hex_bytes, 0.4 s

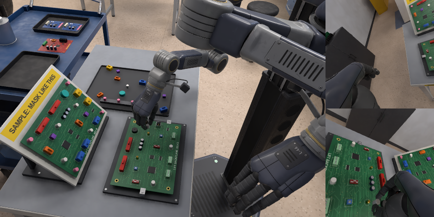R -30 679 601, 0 100 1, -62 1 -78, 3, tips 15 33 124, 16 59 125, 6 44 73, -10 40 64, -21 39 58. L 200 444 237, 0 100 0, 94 0 33, 96, tips 15 12 123, 21 -106 124, 4 -106 125, -13 -107 122, -28 -104 102. Base. Camera 751, 3 70 71, 100 -4 0

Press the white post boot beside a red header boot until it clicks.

83A82D8A6800800800F6F800800800800800800800800800800800800800800800800800800800800800000800800800800800800800800800800800800800800800800800800
